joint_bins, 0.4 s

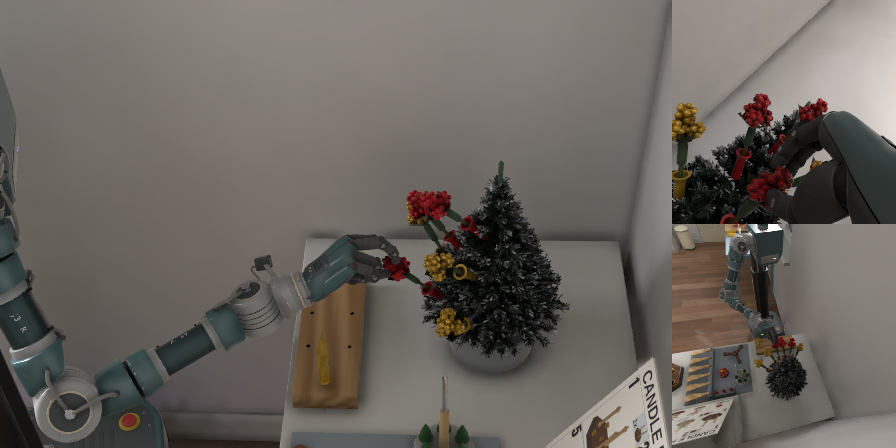R joints 13 31 -20 96 -76 -14 98, 668 -199 237, 91 2 -41, 40 17 90, 17, tips 14 31 123, 23 63 125, 6 63 125, -10 43 56, -22 42 51. Torso joints 699. Camera 467 -1380 1530, 7 70 -71, 98 -16 -6

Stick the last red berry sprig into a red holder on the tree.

129 120 133 118 98 135 151 5 128 128 128 128 127 128 128 127 127 128 128 128 128 128 128 128
